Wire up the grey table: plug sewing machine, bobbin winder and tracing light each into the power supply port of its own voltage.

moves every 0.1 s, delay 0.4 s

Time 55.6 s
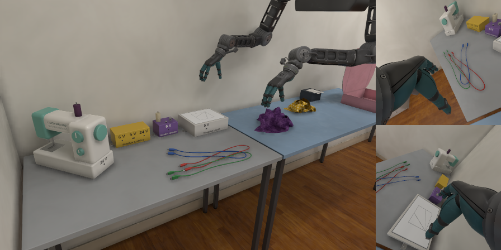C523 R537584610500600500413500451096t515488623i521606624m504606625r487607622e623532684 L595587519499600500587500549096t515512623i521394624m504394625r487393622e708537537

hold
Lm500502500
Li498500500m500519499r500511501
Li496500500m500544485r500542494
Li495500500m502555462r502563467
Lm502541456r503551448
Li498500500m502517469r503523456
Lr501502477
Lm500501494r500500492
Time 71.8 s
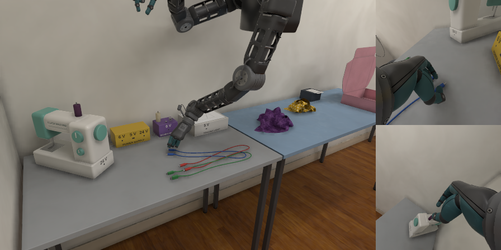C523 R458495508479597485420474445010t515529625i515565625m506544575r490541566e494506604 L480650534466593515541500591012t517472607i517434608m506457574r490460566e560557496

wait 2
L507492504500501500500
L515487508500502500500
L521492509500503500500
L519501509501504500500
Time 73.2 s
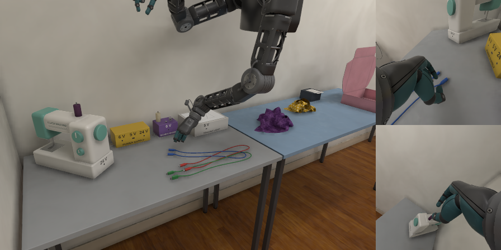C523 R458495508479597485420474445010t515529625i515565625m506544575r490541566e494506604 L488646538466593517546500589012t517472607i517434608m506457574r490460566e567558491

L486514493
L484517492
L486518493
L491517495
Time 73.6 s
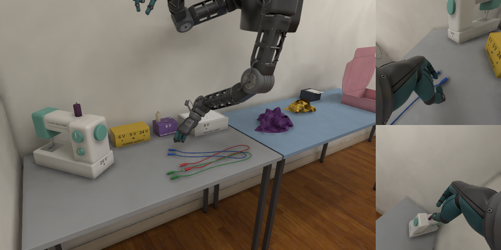C523 R458495508479597485420474445010t515529625i515565625m506544575r490541566e494506605 L488647537467593517546500589012t517472607i517434608m506457574r490460566e566558492

L496514498
L499511499500499499500
L500506500
L500502500
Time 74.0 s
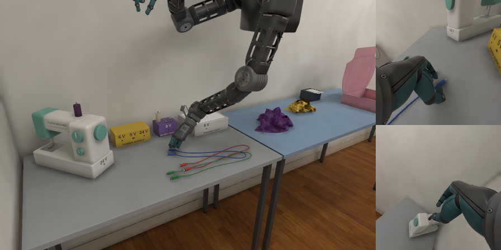C523 R458495508479597485420474445010t515529625i515565625m506544575r490541566e494506605 L482654535466593517546500589012t517472607i517434608m506457574r490460566e561557496

hold
Lt500495500i500505500
hold
Li501505500
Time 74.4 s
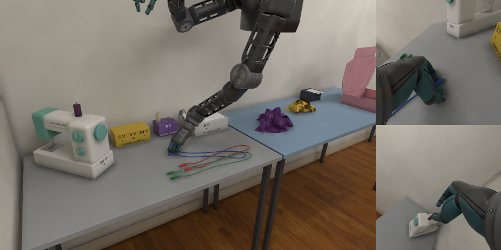C523 R458495508479597485420474445010t515529625i515565625m506544575r490541566e494506604 L480659534467593517545500589012t517472607i517434608m506457574r490460566e557556500

Lt500498500i501505500
Li501505500
Lt500498500i500505500
Lt500497500i500505500
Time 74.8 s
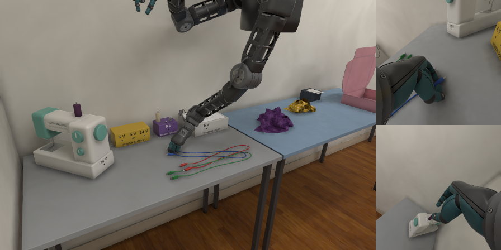C523 R458495508479597485420474445010t515529625i515565625m506544575r490541566e494506605 L480659534467593517545500589007t517469607i518438608m506457574r490460566e557556501

Lt500500499i500501499
Lt501495497i501505497m500500499r500500499
Lt501490494i502509494m500500497r500500497
Lt502486492i503512492
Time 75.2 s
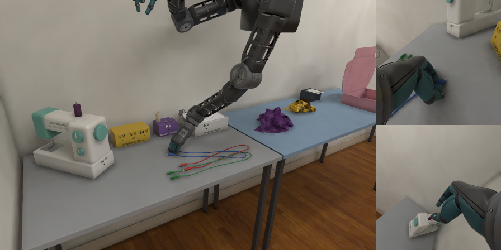C523 R458495508479597485420474445010t515529625i515565625m506544575r490541566e494506605 L480659534467593517545500589002t517467607i518443608m506457574r490460566e557556501

Lm500500497r500500497
Lt502485492i503514492m500500497r500500497
Lm500500497
Lm500500497r500500497
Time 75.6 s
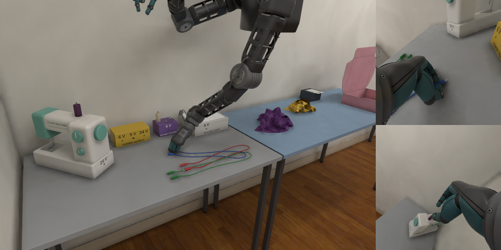C523 R458495508479597485420474445010t515529625i515565625m506544575r490541566e494506605 L481659534467593517545500589001t517466607i519444608m507457572r490460564e557556500

Lt501488494i502510494
Lt501496498i501504498m500500501r500500501
Lt500501500i500499500
Lt500503500i500496500
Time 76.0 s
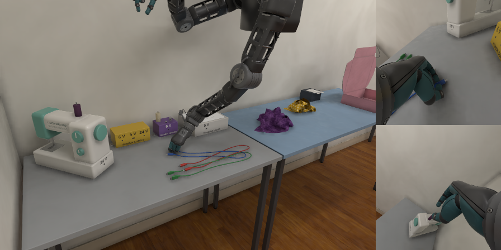C523 R458495508479597485420474445010t515529625i515565625m506544575r490541566e494506605 L480659534467593517545500589001t517467607i519444608m507457568r490460561e557556501

Lt500506500i499494500
Lt500503500i499493500m500500502r500500501
Lt500500499i499496500m500500503r500500503
Lm500500504r500500504
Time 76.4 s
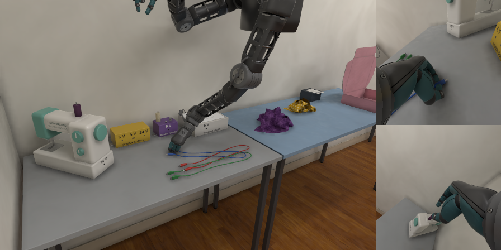C523 R458495508479597485420474445010t515529625i515565625m506544575r490541566e494506605 L480659534467593517545500589001t518467607i519444608m507457569r490460561e557556501

hold
L500502500m500500502
L500503500r500500501e494499500
L500503501e493498499
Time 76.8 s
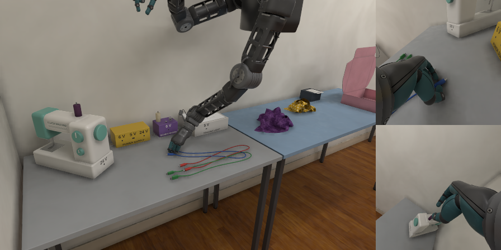C523 R458495508479597485420474445010t515529625i515565625m506544575r490541566e494506605 L480659534467593517545500589009t517471607i518437608m507457571r490460562e557556501

L499502499e494499499
L500501500
hold
hold
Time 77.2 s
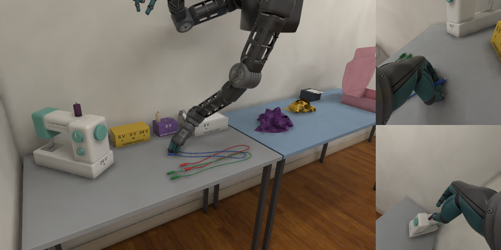C523 R458495508479597485420474445010t515529625i515565625m506544575r490541566e494506604 L480659534467593517545500589008t518470606i518437608m507457574r490460566e556556501

Lt500495500i501505500
hold
Li501506500
Lt500499500
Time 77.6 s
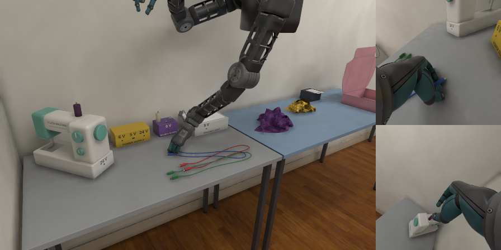C523 R458495508479597485420474445010t515529625i515565625m506544575r490541566e494506604 L480660534467593517545500589008t518470606i518437608m507457574r490460566e555555501

Lt501498498i501505497r500500499
Lt501492495i502509494m500500497r500500497
Lt501488493i502512492
Lm500500497r500500497
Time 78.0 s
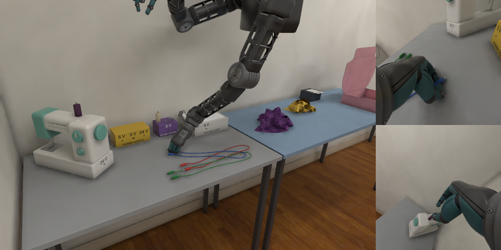C523 R458495507479597485420474445010t515529625i515565625m506544575r490541566e494506604 L480660534467593517545500589002t518466607i519441609m507457574r490460566e555555501

Lt502488494i502513493m500500497r500500497
Lm500500497
Lt502488494m500500497r500500497
L500498500m500500497
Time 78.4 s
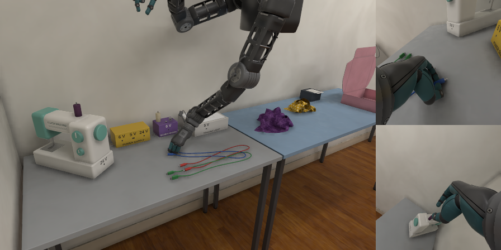C523 R458495508479597485420474445010t515529625i515565625m506544575r490541566e494506604 L481660534467593517545500589000t517465605i519443607m507457571r490460563e555555501

L499489500m500500497r500499497
L500478502500502500500
L502472513500511500500m500499498r500499498
L505473527500520501500
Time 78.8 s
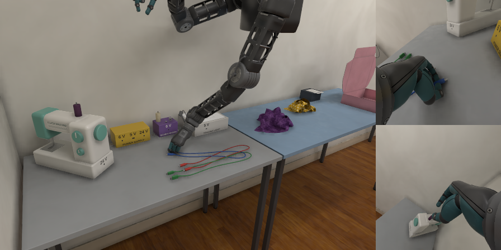C523 R458495508479597485420474445010t515529625i515565625m506544575r490541566e494506604 L481660534467593517545500589000t517464606i519444608m507457568r490460560e555555501

L506478536500526501500m500499498r499499499
L506484538500527500500e498498485
L505488533500524500500
L504490528500520500500
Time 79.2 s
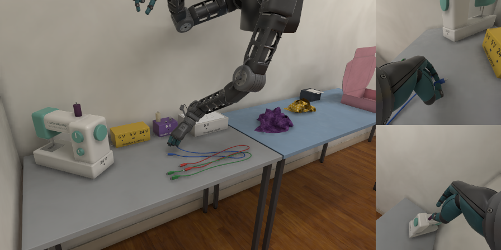C523 R458495507479597485420474445010t515529625i515565625m506544575r490541566e494506604 L481651538469593520554500584000t517464606i519444608m507456564r490458557e559557493

L504493521500516500500
L503496515501511500500
L501498507501506500500
L500499503
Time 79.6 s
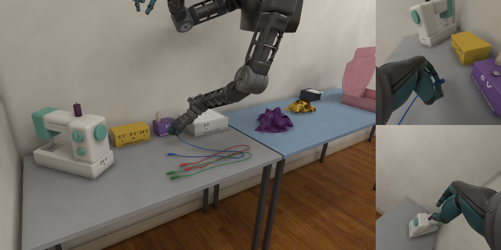C523 R458495507479597485420474445010t515529625i515565625m506544575r490541566e494506604 L484645551477593529578500563000t517464606i519444608m507455563r489458556e559557487

hold
hold
L499499500
R500502500 Lt503487493r500499499
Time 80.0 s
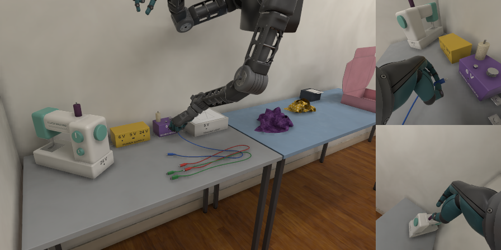C523 R458495508479597485420474445010t515529625i515565625m506544575r490541566e494506604 L486643558482593533588500548000t517464606i519444608m507455563r489458556e558556485

R500505500e500505500 Le499504497
R500507500e500508500 Le499507495
R500509500e500509499 Le500510494
R500510500e500510500 Le501511494
R500513500e500513500 Le501513493
R500514500e500515500 Le501514493
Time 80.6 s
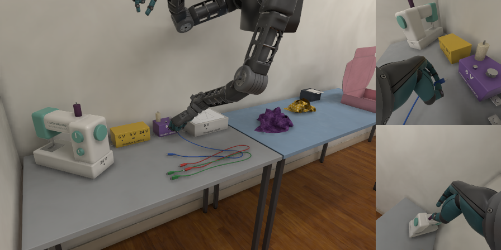C523 R458496508479597485420474445010t515529625i515565625m506544575r490541566e494507605 L486642558482593533588500548000t518464606i519444608m507455563r489457555e558557485

R500516500e500516500 Le500516492
R500518500e500518500 Le500517492
R500519500e500520500 Le500519492
R500520500e500521500 Le501520493
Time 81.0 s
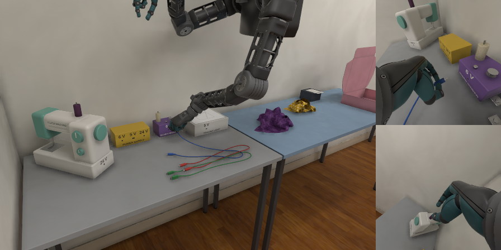C523 R458500508479597485420474445010t515529625i515565625m506544575r490541566e494512605 L486642558482593533588500548000t518465606i519444608m507455563r489457555e558561482

R500522500e500521500 L499499500e500520493
R500522500e500522500 Le500520493
R500523500e500522500 Le499520494
R500523500e500523500 Le499520494
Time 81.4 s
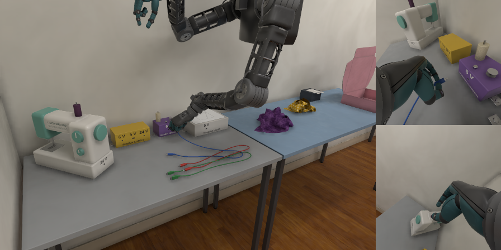C523 R458508508479597485420474445010t515529625i515565625m506544575r490541566e494519605 L486642558482593533588500548000t518465606i519444608m507455563r489457555e558568479

R500523500e500523500 Le499520495
R500523500e500523500 Le499520495
R500523500e500522501 Le499520496
R500522500e500521501 Le499520496
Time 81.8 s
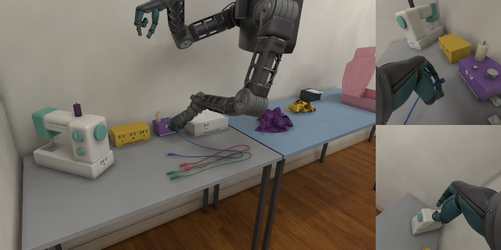C523 R458517508479597485420474445010t515529625i515565625m506544575r490541566e494528605 L486642558482593533588500548000t518465606i519444608m507455563r489457555e558577476

R500521500e500521500 Le498520497
R500520500e500521499 Le497520497
R500519500e500520499 Le497520498
R500517500e499519499 Le497520498
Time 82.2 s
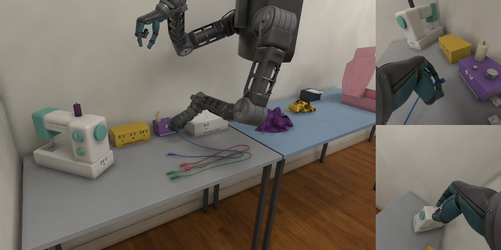C523 R458526507479597485420474445010t515529625i515565625m506544575r490541566e494538605 L486642558482593533588500548000t518465606i519444608m507455563r489457555e558585474

R500515500e499517499 L500501500e497518499
R500514500e500514500 L499501500e498515499
R500512500e500512500 Le498511500
R500510500e500510500 Le498509500
